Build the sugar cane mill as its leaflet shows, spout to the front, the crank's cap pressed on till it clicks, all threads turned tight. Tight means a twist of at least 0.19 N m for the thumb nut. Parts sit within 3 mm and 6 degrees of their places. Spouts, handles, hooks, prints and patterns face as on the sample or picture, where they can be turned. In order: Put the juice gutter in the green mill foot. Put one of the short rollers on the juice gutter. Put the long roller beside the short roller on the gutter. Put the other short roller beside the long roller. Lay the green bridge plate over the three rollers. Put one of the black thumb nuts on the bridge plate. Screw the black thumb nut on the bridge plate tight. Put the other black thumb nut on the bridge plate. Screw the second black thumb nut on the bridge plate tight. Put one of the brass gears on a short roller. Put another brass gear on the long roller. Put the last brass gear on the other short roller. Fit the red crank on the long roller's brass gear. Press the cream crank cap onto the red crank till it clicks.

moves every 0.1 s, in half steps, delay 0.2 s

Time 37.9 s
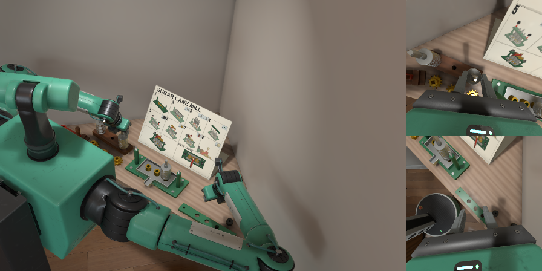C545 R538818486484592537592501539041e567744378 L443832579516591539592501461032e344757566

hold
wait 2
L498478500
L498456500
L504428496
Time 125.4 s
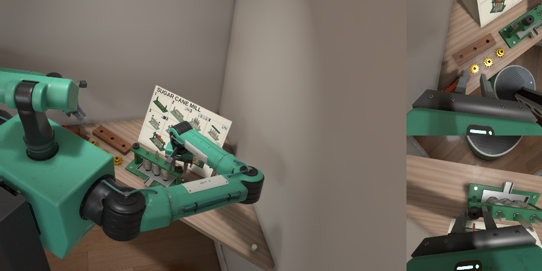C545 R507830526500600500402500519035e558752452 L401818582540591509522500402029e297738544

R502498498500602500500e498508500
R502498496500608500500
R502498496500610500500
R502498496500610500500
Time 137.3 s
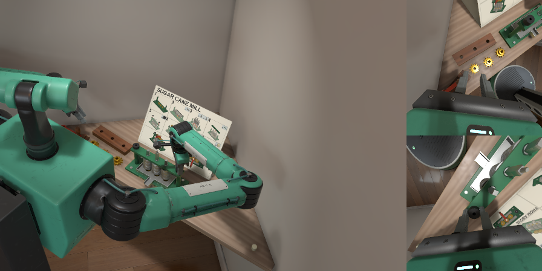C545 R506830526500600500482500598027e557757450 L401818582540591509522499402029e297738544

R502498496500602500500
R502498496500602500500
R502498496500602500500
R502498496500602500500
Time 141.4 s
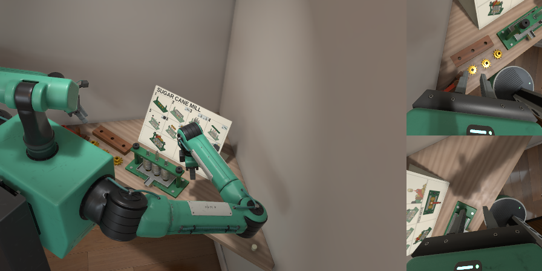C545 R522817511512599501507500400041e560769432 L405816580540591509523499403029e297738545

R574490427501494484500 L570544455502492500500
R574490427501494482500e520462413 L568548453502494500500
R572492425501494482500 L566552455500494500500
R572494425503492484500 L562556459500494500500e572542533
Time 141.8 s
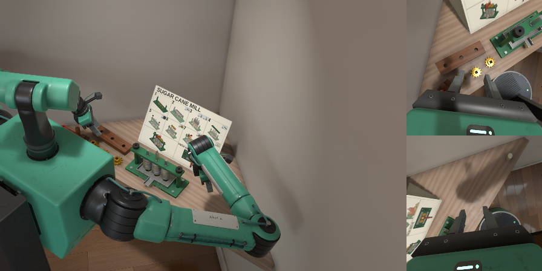C545 R538814495524597503512500401041e566762413 L420825571540591512528500404048e308743553

R569500429503492484500 L560558461500494500500e571546527
R563506437503494484500 L550556466500494500500e561544519
R553512446503496488500 L537552474e549538512
R534518464500496492500 L521542485500498498500
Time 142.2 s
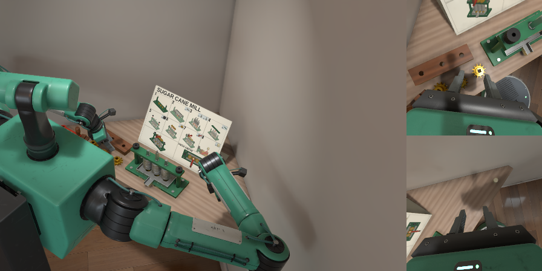C545 R554814479536593506518500402041e568754392 L434838562539591513533500405048e324753560

R517520481 L508530492
R504512492500500498500 L502514498
R500502498
hold
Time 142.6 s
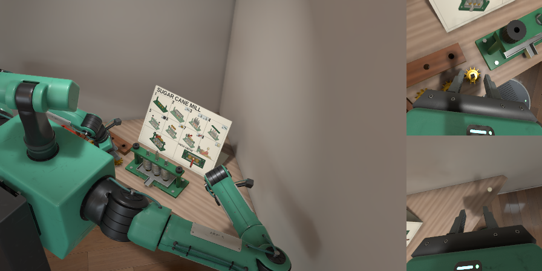C545 R561818472540591507520499402041e567750382 L438846559539591514534500406048e331760561

hold
L498498500
hold
R496498502 L496498500
L496498500
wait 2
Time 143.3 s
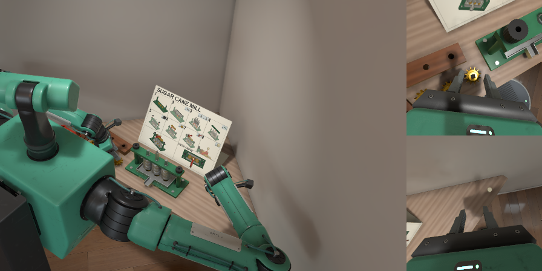C545 R560818472541591507520499402041e567751382 L438846559539591514534500406048e331760561

L498514500
L498530500502500502500
L498534498
L498530498
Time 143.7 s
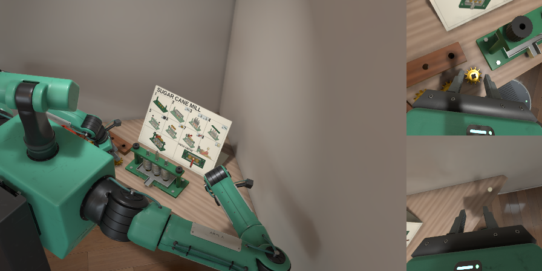C545 R560818473541591508520499402041e567751382 L438849559539591514534500406048e331761561

L498516498
hold
L498498500
L498498500500500500460
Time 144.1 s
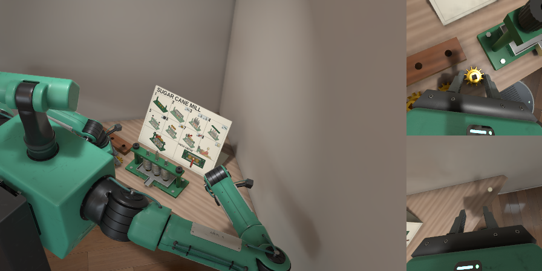C545 R560818473541591507520499402041e567751382 L438854559538591514534501406048e333764561

L498498500500500500460
L498498498500500500461
hold
hold
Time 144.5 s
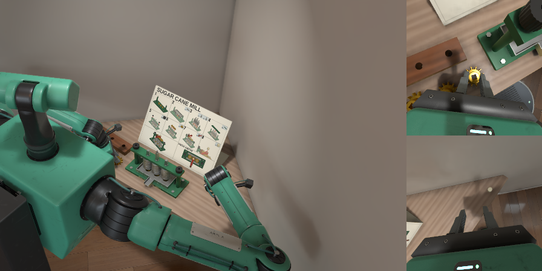C545 R560818473541591507520499402041e567751382 L438854559538591514534501406025e333764561

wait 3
L498478500
L500452498e496474508
R498496498 L504426496500498500500e496464510
L508406494e496460510
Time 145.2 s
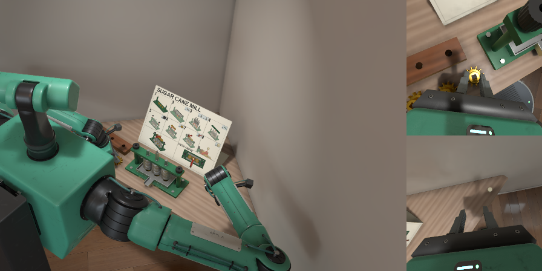C545 R560818473541591507520499402041e567751382 L438852559538591514534501406025e332763561

L516398491500496500500e501460512
L525400487500494500500e515466515
L537406482500490500500e533474518
L549414478500486500500e553482521
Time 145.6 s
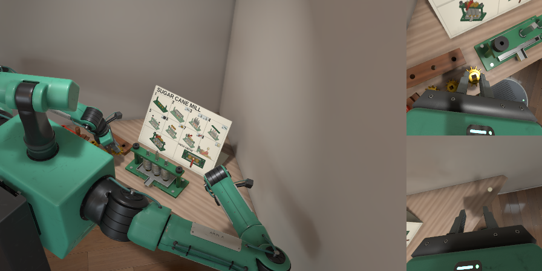C545 R560818473541591507520499402041e567751382 L440834558538591515536501407025e331755563

L563424473500484500500e575488524
L574438467500482500500e593492524
L582454462500480498500e607498519
L586466462500478498500
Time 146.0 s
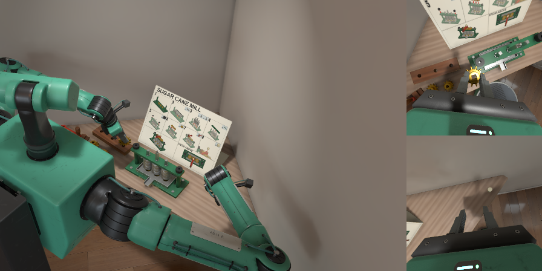C545 R560818473541591507520499402041e567751382 L451815554536591519545501411025e342750567

L588476462502478500500
L590488458502478500500
L590498458500478498500e623512486
L586508462500478498500
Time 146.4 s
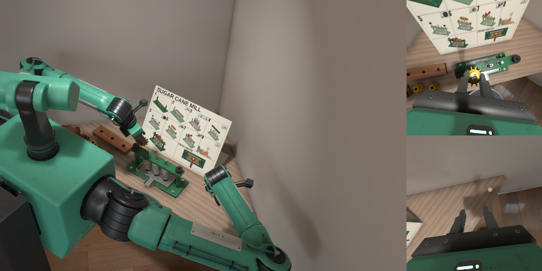C545 R560818473541591507520499402041e567751382 L470807546532591525559501419025e367751570

L572526469500482498500
L551544474500486500500
L525544487
L506532496500498498500
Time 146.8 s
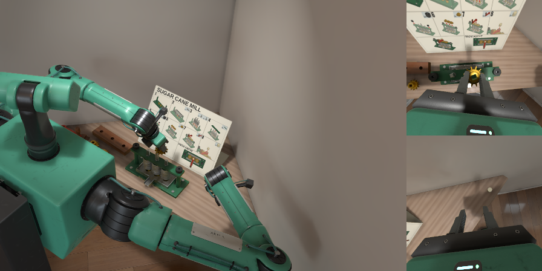C545 R561818472540591507520499402041e567751382 L489810538528591530571501430025e392755566

L498516498
L496504498
hold
hold
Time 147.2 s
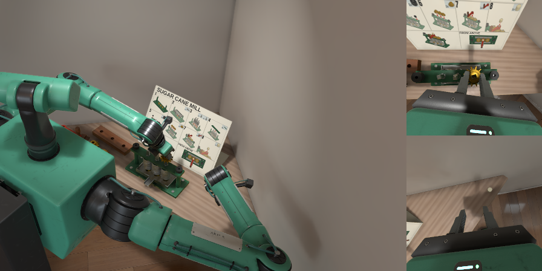C545 R560818473541591507520499402041e567751382 L493818536527591531574501432025e396760563

L496500500
L496504500
L496508500500502500500
L496508498
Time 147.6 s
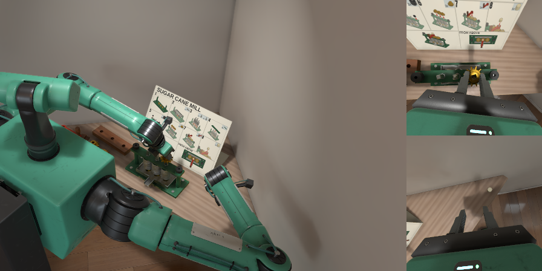C545 R561818472541591508520499402041e567751382 L493818536528591531574501432025e396760563

L498508498
L498510498
L496510500
L496510500
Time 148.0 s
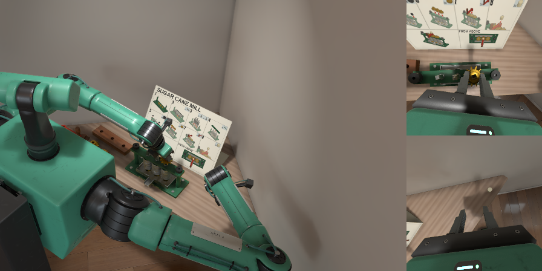C545 R560818473541591507520499402041e567751382 L493820536528591531573501432025e396761563

L498508500
L498508498
L498508498
L496508500
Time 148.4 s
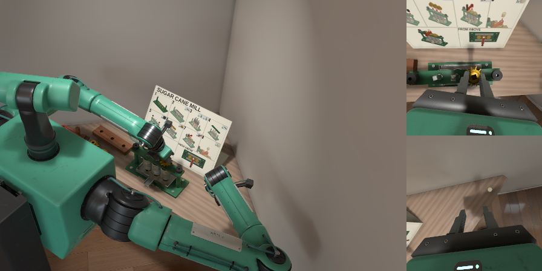C545 R560818473541591507520499402041e567751382 L493823536528591531573501432025e396763562

L496508500
L498508500
L498506498
hold
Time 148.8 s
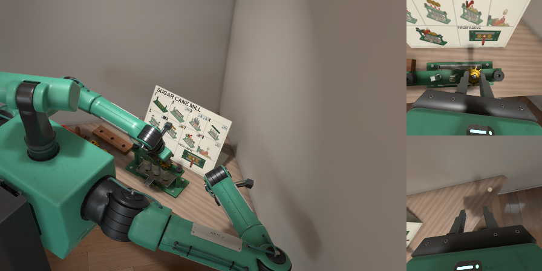C545 R560818473541591508520499402041e567751382 L493825536528591531573501432025e396764562

hold
L496500500500500500514
L496498500
hold
